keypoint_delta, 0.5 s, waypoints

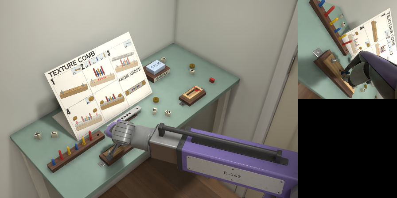R -106 978 819, 28 92 27, -70 0 72, 0, tips 15 39 123, 16 61 122, 6 33 75, -8 29 68, -17 30 60. Base. Camera 1030, 0 68 74, 100 0 0

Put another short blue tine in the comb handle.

R500500501505500494496500504t500491499i499506501m501501507r499501508l500501508 B500500500
